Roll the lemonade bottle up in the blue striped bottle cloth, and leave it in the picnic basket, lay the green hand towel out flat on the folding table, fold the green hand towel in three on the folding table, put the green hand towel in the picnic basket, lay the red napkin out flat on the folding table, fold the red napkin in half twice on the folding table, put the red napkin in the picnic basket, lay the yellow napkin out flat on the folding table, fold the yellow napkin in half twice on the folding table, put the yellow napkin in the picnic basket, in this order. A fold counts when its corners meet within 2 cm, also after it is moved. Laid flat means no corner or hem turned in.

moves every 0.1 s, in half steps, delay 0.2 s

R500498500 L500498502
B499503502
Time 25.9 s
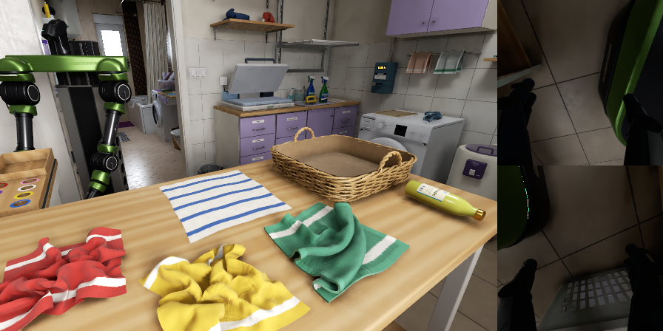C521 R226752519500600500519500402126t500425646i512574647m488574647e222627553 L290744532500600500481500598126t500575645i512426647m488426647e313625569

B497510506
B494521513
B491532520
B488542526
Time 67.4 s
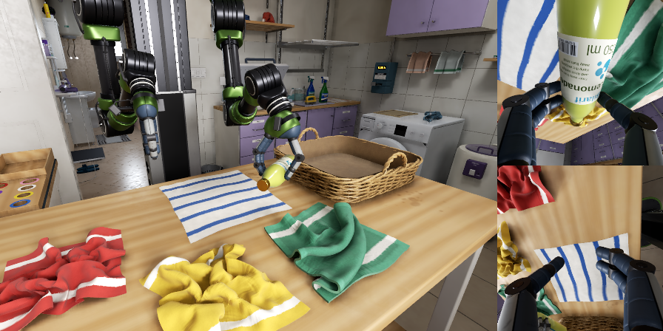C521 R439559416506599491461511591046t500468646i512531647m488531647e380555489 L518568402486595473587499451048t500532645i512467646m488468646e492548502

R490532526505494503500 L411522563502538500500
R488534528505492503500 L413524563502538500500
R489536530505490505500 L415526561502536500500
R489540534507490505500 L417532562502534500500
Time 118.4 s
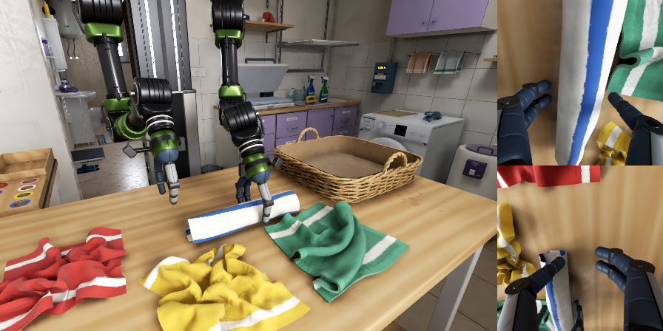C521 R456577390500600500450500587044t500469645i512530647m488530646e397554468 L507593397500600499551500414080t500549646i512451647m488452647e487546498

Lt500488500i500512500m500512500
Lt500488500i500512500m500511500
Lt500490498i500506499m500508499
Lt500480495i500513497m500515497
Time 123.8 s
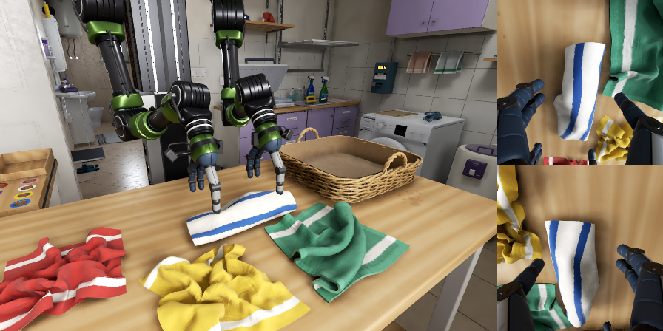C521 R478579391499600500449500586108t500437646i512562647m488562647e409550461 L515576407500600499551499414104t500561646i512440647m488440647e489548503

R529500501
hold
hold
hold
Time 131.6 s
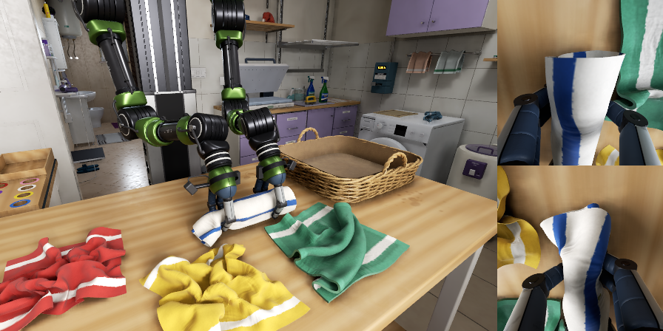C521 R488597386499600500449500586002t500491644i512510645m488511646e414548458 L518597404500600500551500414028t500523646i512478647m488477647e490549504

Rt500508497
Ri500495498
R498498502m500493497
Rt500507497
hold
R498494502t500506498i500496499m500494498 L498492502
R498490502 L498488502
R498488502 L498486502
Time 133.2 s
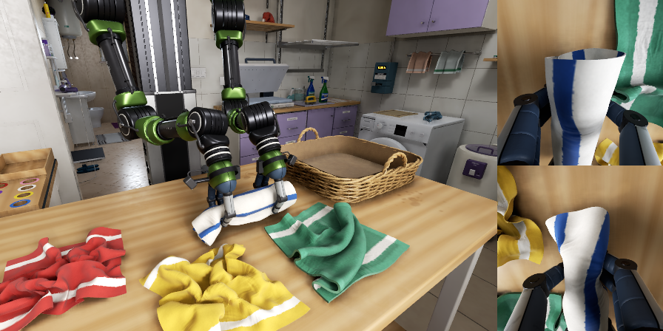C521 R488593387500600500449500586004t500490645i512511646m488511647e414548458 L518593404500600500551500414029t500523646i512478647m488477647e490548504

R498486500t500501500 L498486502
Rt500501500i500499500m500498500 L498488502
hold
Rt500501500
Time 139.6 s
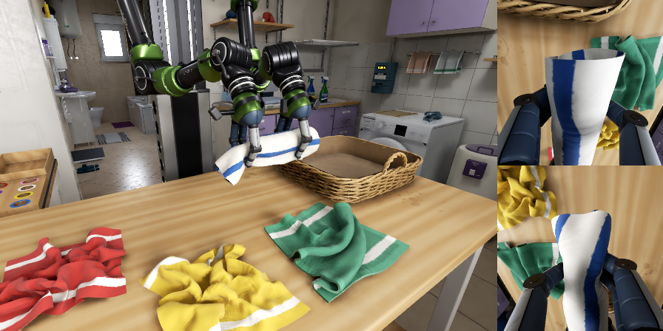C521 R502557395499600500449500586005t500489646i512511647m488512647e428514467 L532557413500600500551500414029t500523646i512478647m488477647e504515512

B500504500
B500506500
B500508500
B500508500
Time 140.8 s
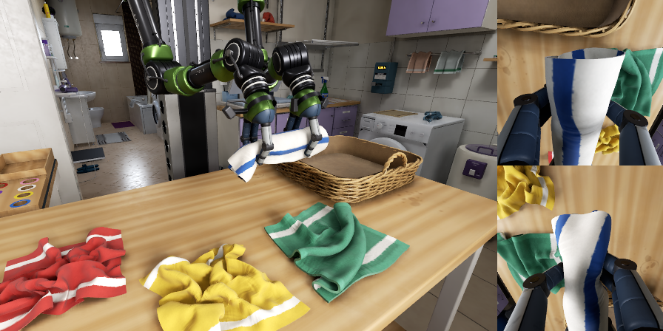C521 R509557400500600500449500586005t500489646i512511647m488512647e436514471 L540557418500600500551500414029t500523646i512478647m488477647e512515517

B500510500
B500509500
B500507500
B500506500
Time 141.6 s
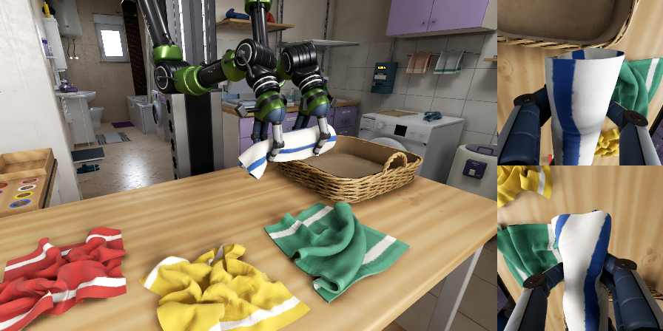C521 R516557403499600500449500586005t500489646i512511647m488512647e442514475 L546557422500600500551500414029t500523646i512478647m488477647e518515521

hold
B500501500
B500503500
B500505500
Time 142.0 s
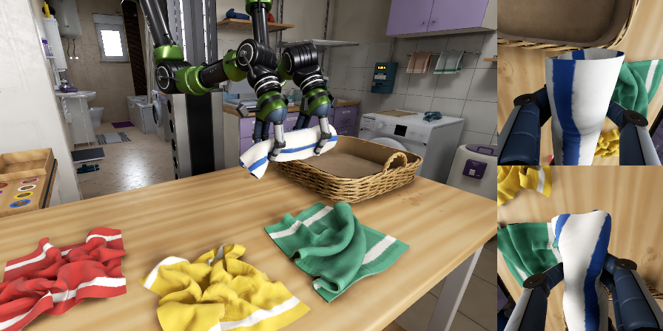C521 R516557404499600500449500586005t500489646i512511647m488512647e443514476 L546557422500600500551500414029t500523646i512478647m488477647e518515521

B500507500
B500508500
B500508500
B499509500
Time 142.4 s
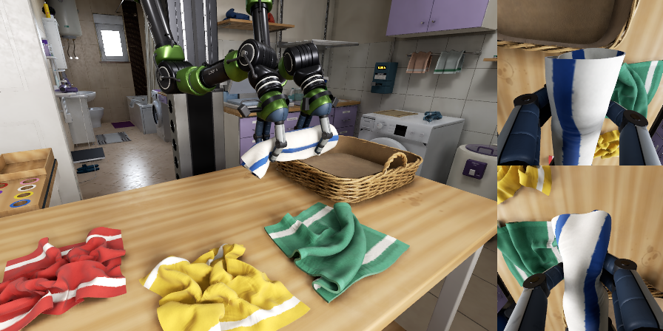C521 R517557405500600500449500586005t500489646i512511647m488512647e444514476 L548557423500600500551500414029t500523646i512478647m488477647e520515522

B499510500
B500510500
B500510500
B500511500
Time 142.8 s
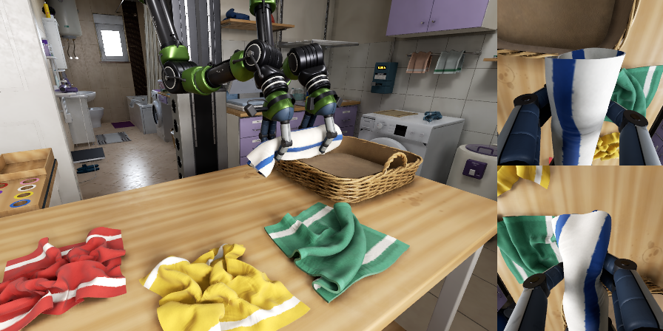C521 R521557407500600500449500586005t500489646i512511647m488512647e447514479 L551557425500600500551500414029t500523646i512478647m488477647e523515524

B500511500
B500510500
B500510500
B500509500
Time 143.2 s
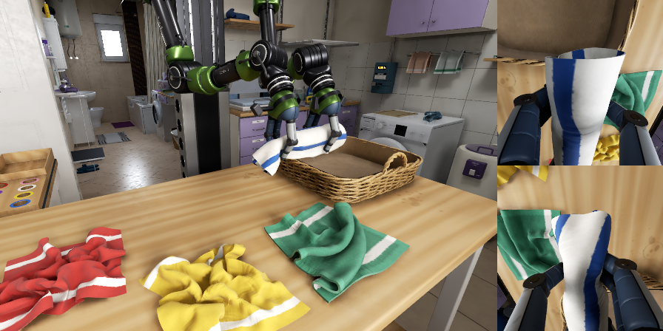C521 R525557409500600500449500586005t500489646i512511647m488512647e451514481 L555557427500600500551500414029t500523646i512478647m488477647e527515526

B500508500
B500507500
B500506500
B500505500
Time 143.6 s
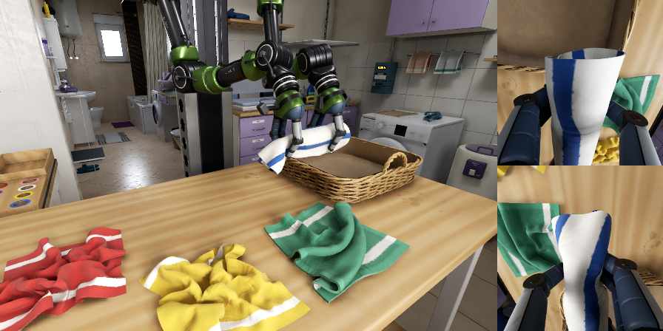C521 R528557411499600500449500586005t500489646i512511647m488512647e454514483 L558557429500600500551500414029t500523646i512478647m488477647e530515528

hold
B500502500
hold
B500501500
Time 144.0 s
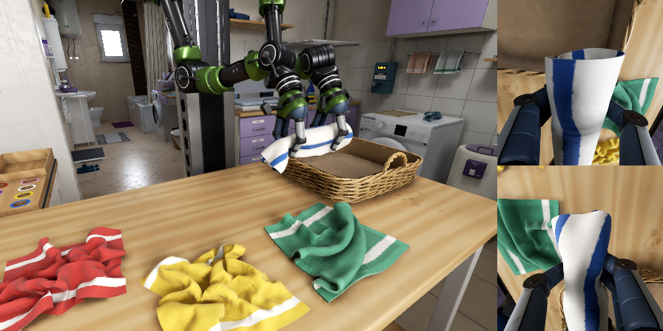C521 R530557412499600500449500586005t500489646i512511647m488512647e456514484 L560557430500600500551500414029t500523646i512478647m488477647e532515529

B500502500
B500504500
B500506500
B500507500
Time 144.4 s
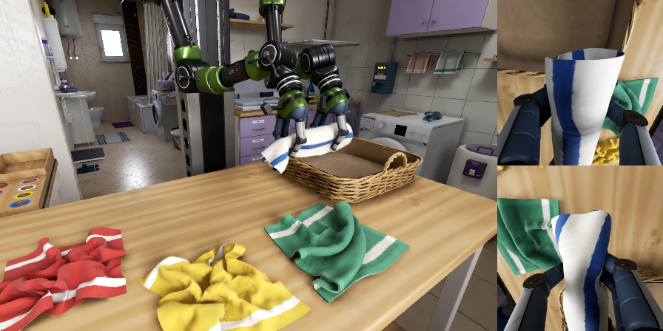C521 R530557412500600500449500586005t500489646i512511647m488512647e457514484 L560557430500600500551500414029t500523646i512478647m488477647e532515530

B499508500
B499509500
B500510500
B500510500
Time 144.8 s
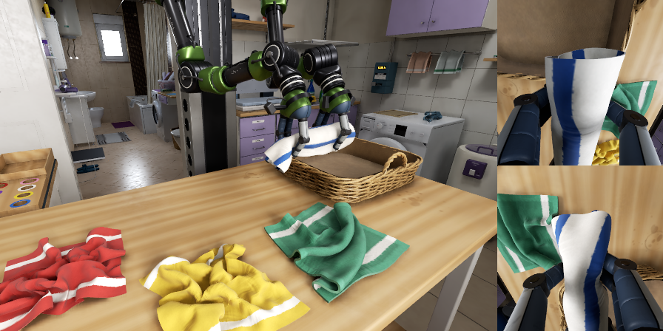C521 R533557414500600500449500586005t500489646i512511647m488512647e459514486 L563557432500600500551500414029t500523646i512478647m488477647e535515531

B500510500
B500510500
B500511500
B500511500
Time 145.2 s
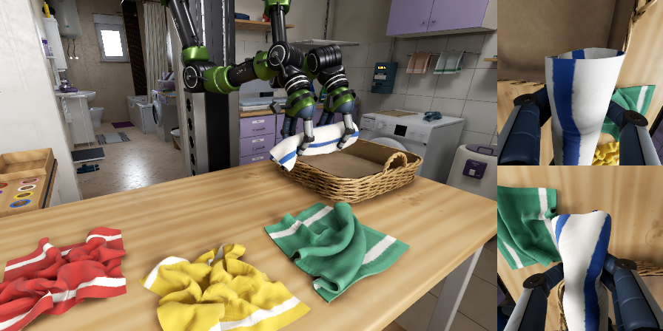C521 R536557416500600500449500586005t500489646i512511647m488512647e463514488 L566557434500600500551500414029t500523646i512478647m488477647e538515533

B500510500
B500509500
B500509500
B500508500
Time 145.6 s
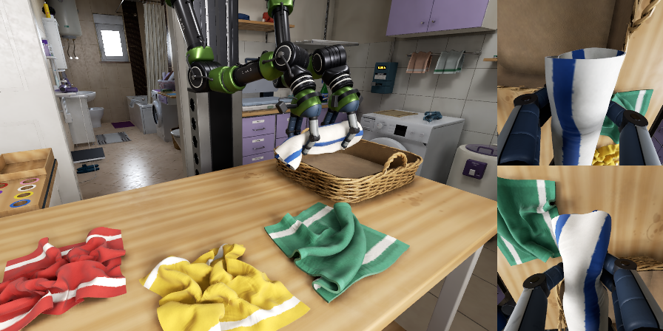C521 R540557419500600500449500586005t500489646i512511647m488512647e467514490 L570557437500600500551500414029t500523646i512478647m488477647e542515536

B500507500
B499505500
B500504500
B500503500
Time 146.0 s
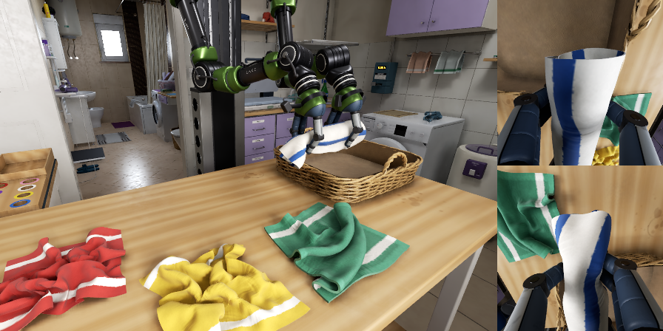C521 R543557420499600500449500586005t500489646i512511647m488512647e469514492 L573557438500600500551500414029t500523646i512478647m488477647e545515537

hold
hold
B500501500
B500503500
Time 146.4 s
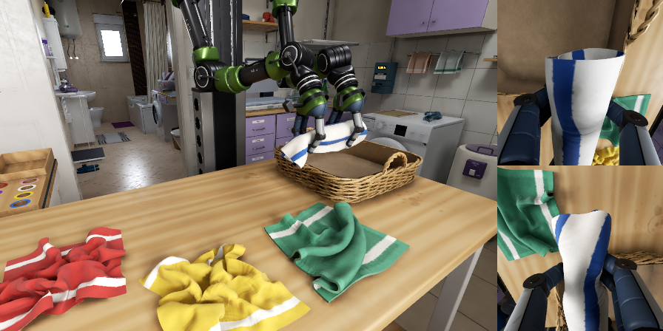C521 R544557421499600500449500586005t500489646i512511647m488512647e471514493 L574557439500600500551500414029t500523646i512478647m488477647e546515538

B500505500
B500506500
B500507500
B500508500
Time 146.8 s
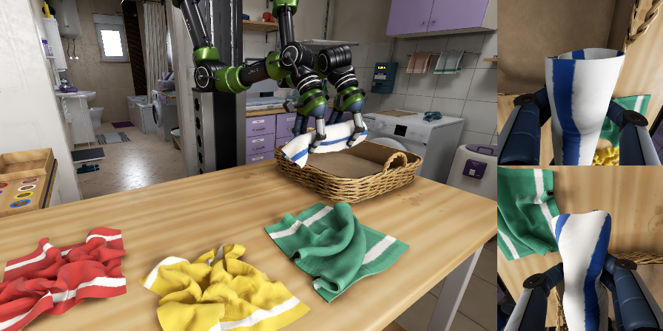C521 R545557421500600500449500586005t500489646i512511647m488512647e471514493 L575557439500600500551500414029t500523646i512478647m488477647e547515539

B500509500
B500510500
B499510500
B499511500
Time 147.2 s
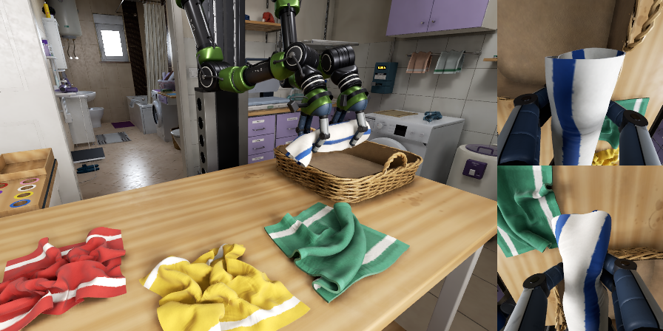C521 R548557423500600500449500586005t500489646i512511647m488512647e474514495 L578557441500600500551500414029t500523646i512478647m488477647e550515540

B500511500
B500511500
B500510500
B500510500
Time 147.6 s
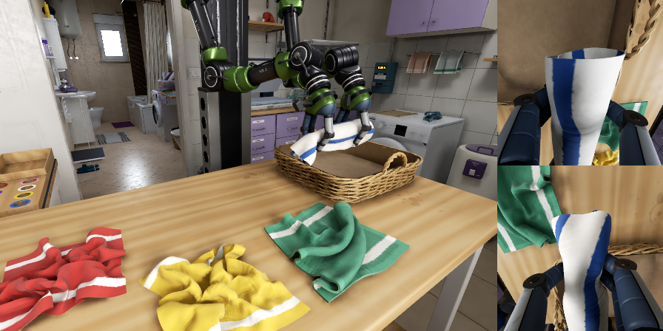C521 R552557426500600500449500586005t500489646i512511647m488512647e478514497 L582557444500600500551500414029t500523646i512478647m488477647e554515543

B500509500
B500508500
B500507500
B500507500
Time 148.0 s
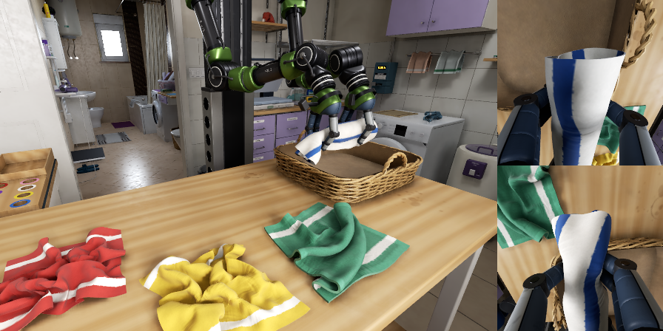C521 R555557428499600500449500586005t500489646i512511647m488512647e482514500 L585557446500600500551500414029t500523646i512478647m488477647e557515545

B500506500
B500504500
hold
hold
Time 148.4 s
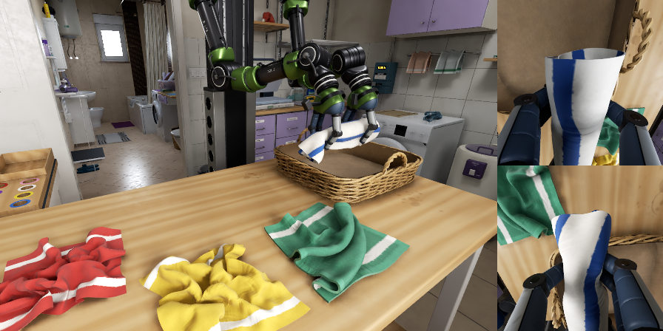C521 R558557429500600500449500586005t500489646i512511647m488512647e484514501 L588557447500600500551500414029t500523646i512478647m488477647e560515547

B500501500
B500502500
B500504500
B500505500
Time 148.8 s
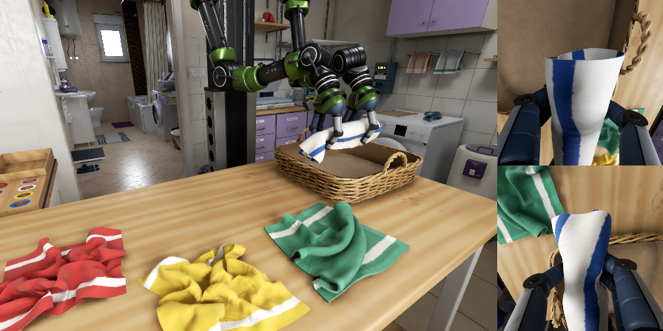C521 R558557430500600500449500586005t500489646i512511647m488512647e485514501 L588557448500600500551500414029t500523646i512478647m488477647e560515547

B500506500
B500507500
B499508500
B499509500
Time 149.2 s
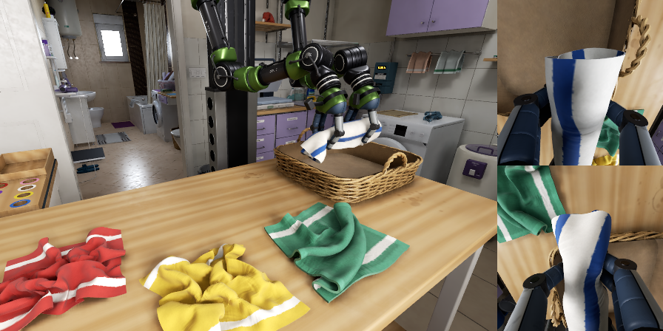C521 R560557431500600500449500586005t500489646i512511647m488512647e486514502 L590557449500600500551500414029t500523646i512478647m488477647e562515548

B500510500
B500511500
B500511500
B500511501
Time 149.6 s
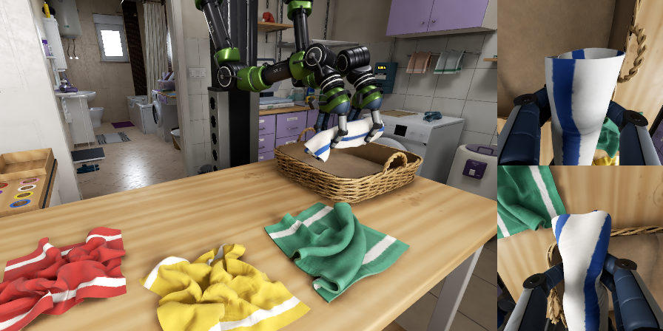C521 R563557433500600500449500586005t500489646i512511647m488512647e489514504 L593557451500600500551500414029t500523646i512478647m488477647e565515550

B500510500
B500510500
B500510500
B500509500
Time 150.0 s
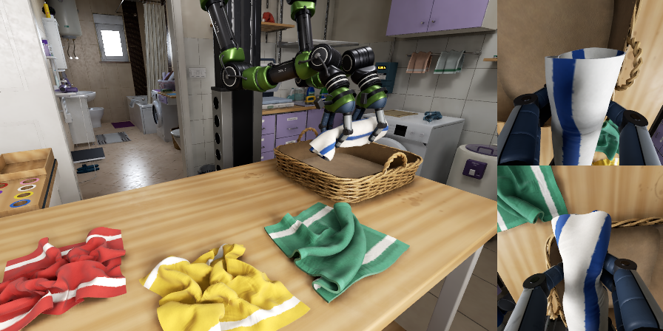C521 R567557435499600500449500586005t500489646i512511647m488512647e493514507 L597557453500600500551500414029t500523646i512478647m488477647e569515552

B500508500
B500507500
B500507500
B500505500
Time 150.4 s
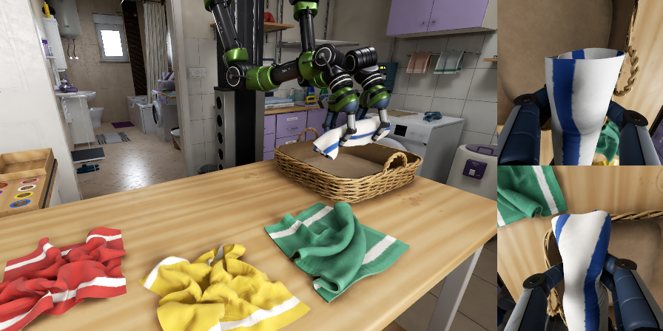C521 R570557437499600500449500586005t500489646i512511647m488512647e497514509 L600557455500600500551500414029t500523646i512478647m488477647e572515554

B500504500
hold
B500501500
B500501500
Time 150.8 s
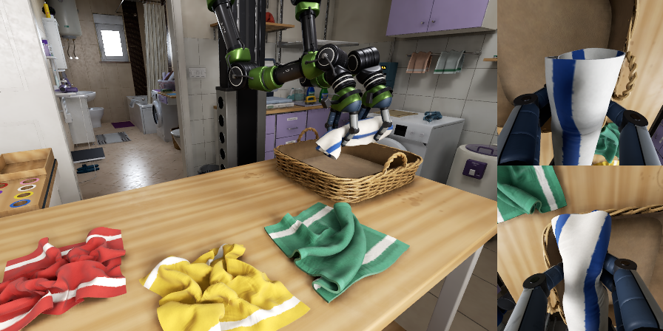C521 R572557438499600500449500586005t500489646i512511647m488512647e499514510 L603557456500600500551500414029t500523646i512478647m488477647e574515555

B500502500
B500504500
B500505500
B499506500
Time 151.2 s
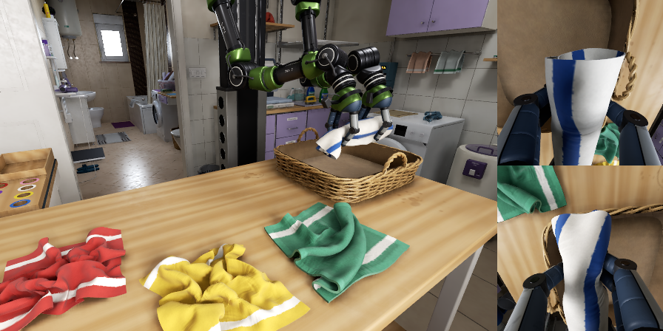C521 R573557438500600500449500586005t500489646i512511647m488512647e499514510 L603557456500600500551500414029t500523646i512478647m488477647e575515556

B499507500
B500509500
B500509500
B500510500
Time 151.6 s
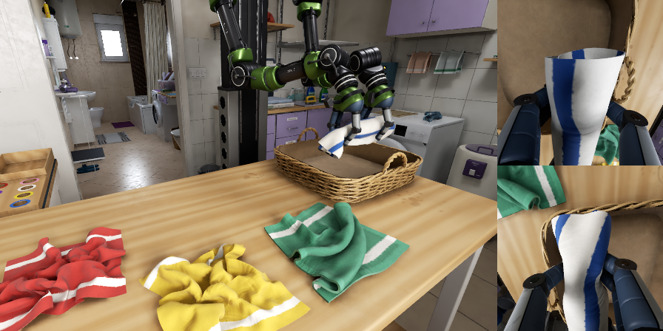C521 R575557440500600500449500586005t500489646i512511647m488512647e501514512 L605557458500600500551500414029t500523646i512478647m488477647e577515557

B500510500
B500511500
B500510500
B500511500
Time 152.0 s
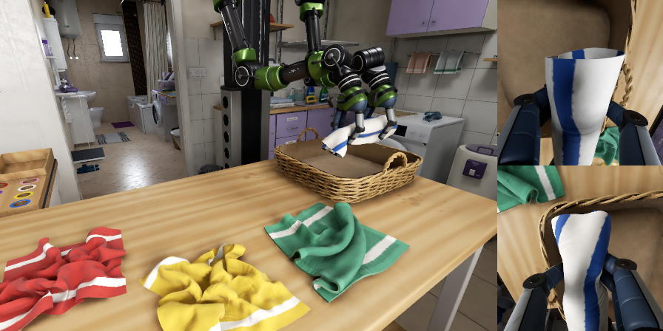C521 R578557442500600500449500586005t500489646i512511647m488512647e505514514 L608557460500600500551500414029t500523646i512478647m488477647e580515559

B500510500
B500510500
B500509500
B500509500
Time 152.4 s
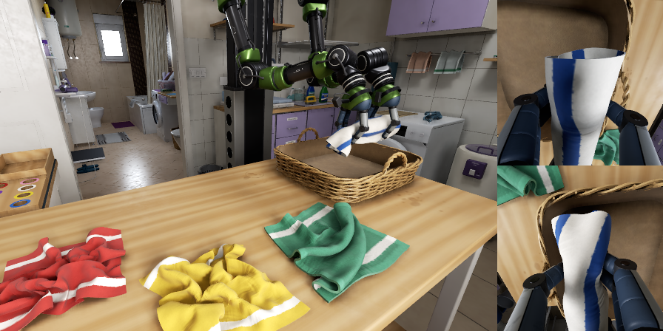C521 R582557444500600500449500586005t500489646i512511647m488512647e509514516 L612557462500600500551500414029t500523646i512478647m488477647e584515562

B500507500
B500506500
B499505500
B499504500
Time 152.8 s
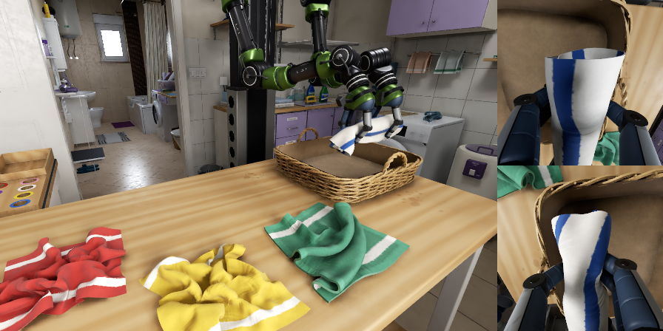C521 R585557446499600500449500586005t500489646i512511647m488512647e512514518 L615557464500600500551500414029t500523646i512478647m488477647e587515563

hold
B500502500
B500505500
B500510500
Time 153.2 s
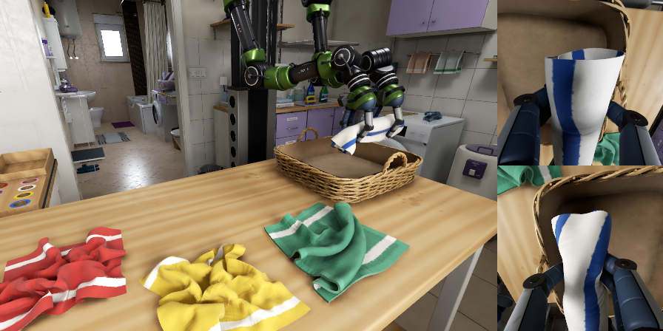C521 R587557447499600500449500586005t500489646i512511647m488512647e513514519 L617557465500600500551500414029t500523646i512478647m488477647e588515564

B500509500
hold
hold
hold
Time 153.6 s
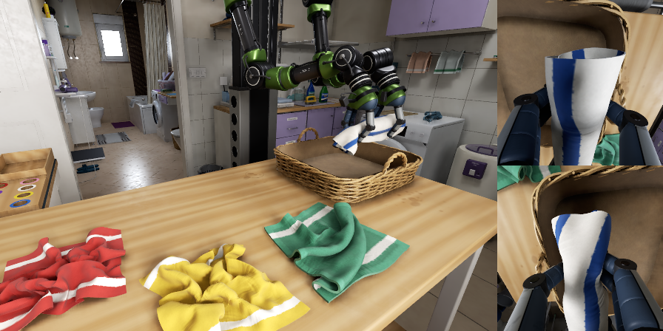C521 R589557448500600500449500586005t500489646i512511647m488512647e515514520 L619557467500600500551500414029t500523646i512478647m488477647e591515566

hold
hold
hold
hold
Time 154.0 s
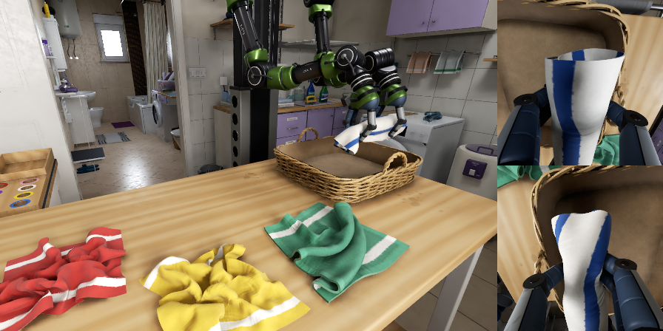C521 R589557449500600500449500586005t500489646i512511647m488512647e516514521 L619557467500600500551500414029t500523646i512478647m488477647e591515566

hold
hold
hold
hold
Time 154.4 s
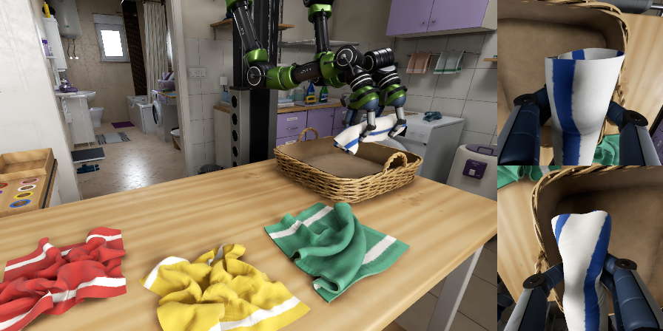C521 R589557449500600500449500586005t500489646i512511647m488512647e515514520 L619557467500600500551500414029t500523646i512478647m488477647e591515566

R498518500 L498516500
R500536500 L502536498
R502552500 L504552497
R504556499 L504556497
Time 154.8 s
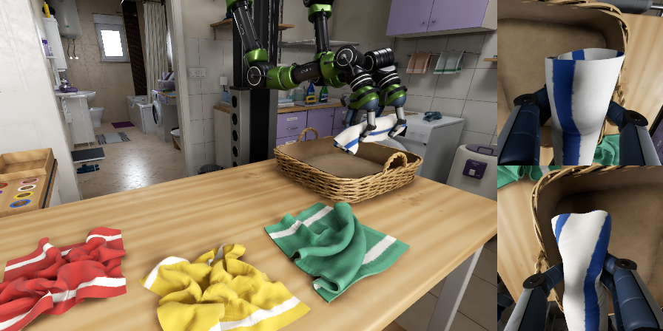C521 R589558449500600500449500586005t500489646i512511647m488512647e516514520 L619558467500600500551500414029t500523646i512478647m488477647e591515566

R504556497 L504554497
R502554498 L502552498
R500550500 L500548498
R498548500500500498500 L500546500
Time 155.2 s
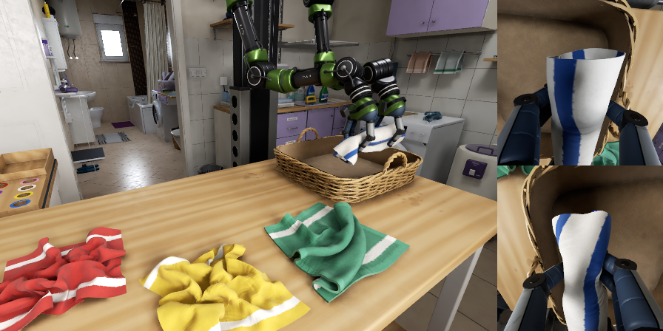C521 R590567448499600500449500586005t500489646i512511647m488511647e516514520 L620567466500600500551500414029t500523646i512478647m488477647e591515566

R498544502 L500544500
R500544500 L500542502
R500540500 L500540500
R500538500 L498538502
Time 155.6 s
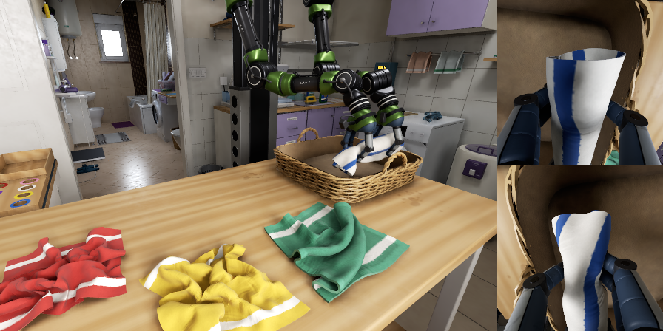C521 R590575448500600500449500586005t500489646i512511647m488511647e516514520 L620575466500600500551500414029t500523646i512478647m488477647e591514565

R498534502 L498536502
R498532502 L498532502
R499528504 L498528502
R499526504 L498524502
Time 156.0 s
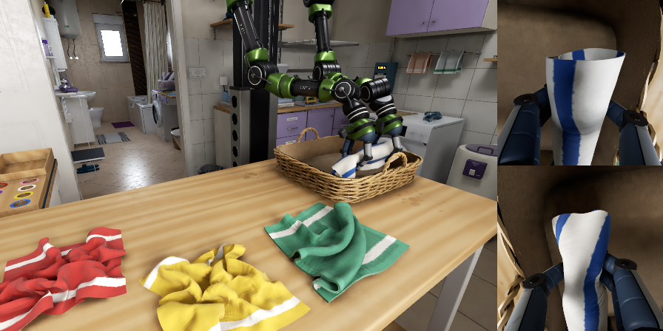C521 R590582448500600500449500586005t500489646i512511647m488511647e516514520 L620581465500600500551500414029t500523646i512478647m488477647e592514565

R497526505 L497522505
R497524505 L497522505
R495522507 L495520507
R495518509 L495520509
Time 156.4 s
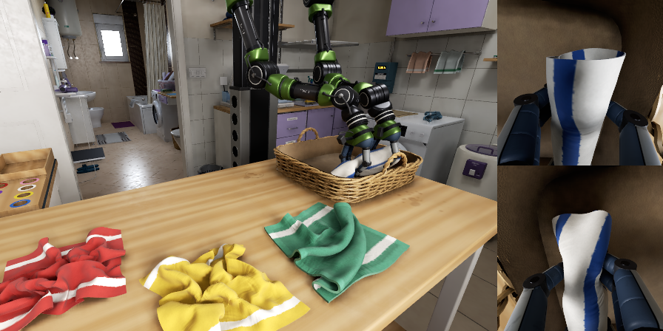C521 R590586448500600500449500586005t500489646i512511647m488511647e517514519 L620586466500600500551500414029t500523646i512478647m488477647e592514564

R493516509 L493516509
R494514511 L494514511
L495508507500502500500
hold
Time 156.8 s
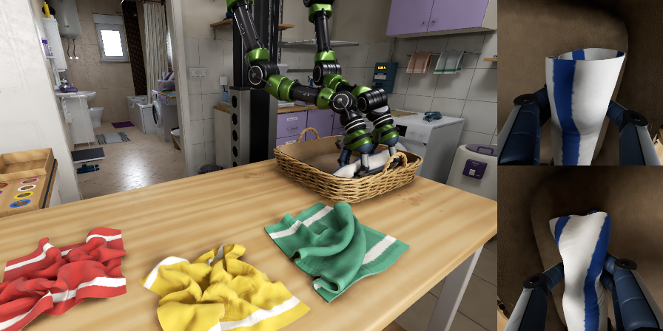C521 R590590449500600500449500586005t500489646i512511647m488511647e517514519 L620590466500600500551500414029t500523646i512478647m488477647e592514564

R498500502
hold
hold
hold
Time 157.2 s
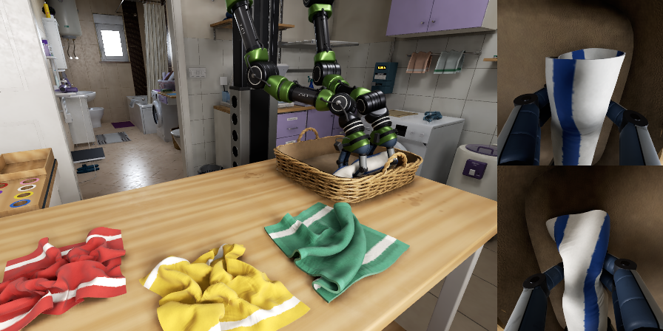C521 R589591449500600500449500586005t500489646i512511647m488511647e516514520 L619591467500600500550500414029t500523646i512478647m488477647e592514565

hold
R498498502 L498498502
R498502502 L498502502
R498504502 L498504502
R498506502 L498504502
R498506502 L498504502
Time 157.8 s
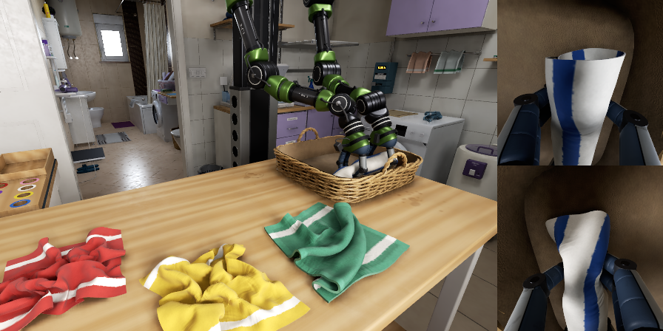C521 R589592449500600500449500586005t500489646i512511647m488511647e516514520 L619592467500600500550500414029t500523646i512478647m488477647e592514564

R498506502 L499506504
R498506502 L498506502
R498506502 L498506502
R499506504 L498504502
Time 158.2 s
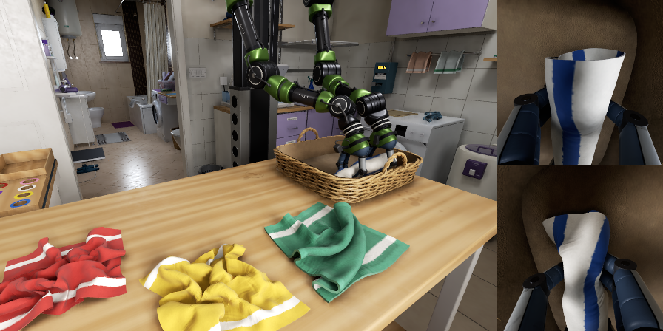C521 R589593449500600500449500586005t500489646i512511647m488511647e517514519 L619593467500600500550500414029t500523646i512478647m488477647e592514564

R499506504 L499504504
R499506504 L499506504
R498506502 L499506504
R498506502 L498506502
